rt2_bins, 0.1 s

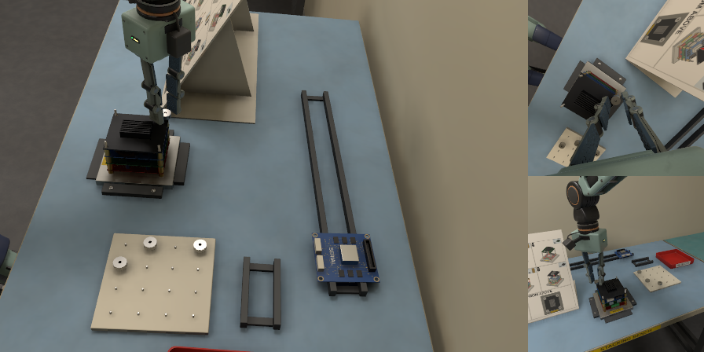R 463 184 100, 0 0 -100, 63 78 0, 28. Base. Camera 585 -500 675, 6 68 -73, 100 1 9

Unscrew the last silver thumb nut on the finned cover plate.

0 128 128 128 128 128 85 204 128 128 128
